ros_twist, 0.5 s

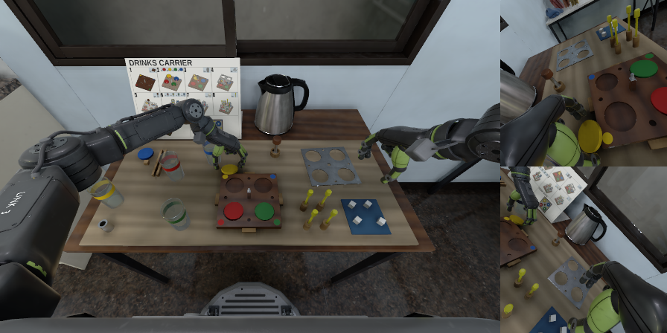R 391 -298 217, 1 0 -100, 97 25 1, 60, tips 15 9 124, 24 84 125, 6 84 125, -10 41 66, -22 39 59. L 527 71 52, -21 5 -98, -24 97 10, 67, tips 15 -6 124, 23 -87 125, 6 -88 125, -10 -40 66, -21 -39 60. Base. Head 0 52. Camera 98 -2 586, 62 0 -78, 0 -100 0

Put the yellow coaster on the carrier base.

right_twist: {linear: {x: 0.000, y: -0.001, z: -0.001}, angular: {x: 0.00, y: 0.00, z: 0.00}}
right_gripper: {position: 0.060}
right_thumb: {thumb_x: 0.000, thumb_y: 0.000, thumb_z: 0.000}
right_index: {index_x: 0.000, index_y: 0.000, index_z: 0.000}
right_middle: {middle_x: 0.000, middle_y: 0.000, middle_z: 0.000}
right_ring: {ring_x: 0.000, ring_y: 0.000, ring_z: 0.000}
right_little: {little_x: 0.000, little_y: 0.000, little_z: 0.000}
left_twist: {linear: {x: 0.000, y: 0.000, z: -0.028}, angular: {x: 0.00, y: 0.01, z: 0.00}}
left_gripper: {position: 0.067}
left_thumb: {thumb_x: 0.000, thumb_y: 0.000, thumb_z: 0.000}
left_index: {index_x: 0.000, index_y: 0.000, index_z: 0.000}
left_middle: {middle_x: 0.000, middle_y: 0.000, middle_z: 0.000}
left_ring: {ring_x: 0.000, ring_y: 0.000, ring_z: 0.000}
left_little: {little_x: 0.000, little_y: 0.000, little_z: 0.000}
cmd_vel: {linear: {x: 0.000, y: 0.000}, angular: {z: 0.000}}
head: {pan: 0.00, tilt: 0.00}
